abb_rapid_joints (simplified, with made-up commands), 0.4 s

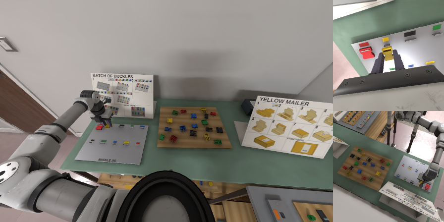R joints -83 91 96 88 89 85 1, 677 362 57, -1 1 -100, -9 -100 -1, 25. Torso joints 635. Base. Camera 250 -2 627, 69 -1 -73, -2 -100 0
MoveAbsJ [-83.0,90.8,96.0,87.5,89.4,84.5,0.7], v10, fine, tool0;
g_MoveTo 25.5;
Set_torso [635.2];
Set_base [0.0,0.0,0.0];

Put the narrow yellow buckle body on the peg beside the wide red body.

MoveAbsJ [-82.7,90.3,96.4,87.1,89.7,84.2,1.0], v10, fine, tool0;
g_MoveTo 0.0;
Set_base [0.0,0.1,0.0];
